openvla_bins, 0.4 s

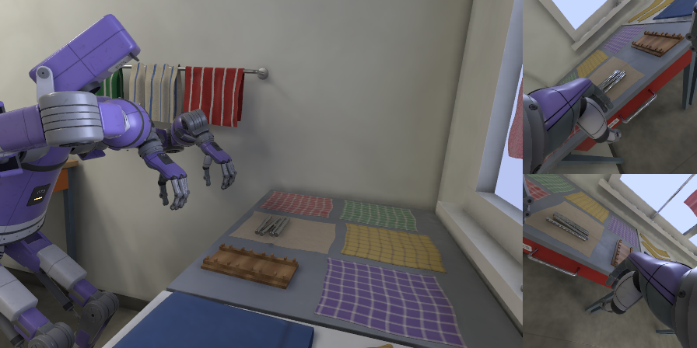R -242 77 915, -6 97 22, 90 15 -41, 30, tips 15 24 124, 20 69 125, 4 69 125, -12 70 121. L -148 32 1107, -6 97 21, -90 -15 41, 45, tips 15 -16 124, 21 -77 125, 4 -77 126, -13 -77 121. Base. Camera 1157, 6 -98 -21

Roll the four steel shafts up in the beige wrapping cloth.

128 128 128 128 128 128 80 128 128 128 128 128 128 128 128 128 128 128 128 128 128 128 128 128 128 120 128 128 128 128 128 128 128 128 128 128 128 128 178 122 139
